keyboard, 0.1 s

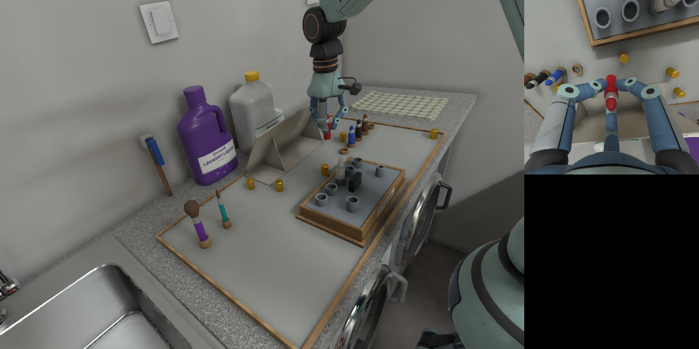R 131 326 698, 1 100 0, -99 1 -13, 15, tips 0 -16 146, 12 8 147, -14 8 146. Base. Camera 475, -8 55 83, 99 15 0

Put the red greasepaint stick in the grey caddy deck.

> a7 r2 s23 x15
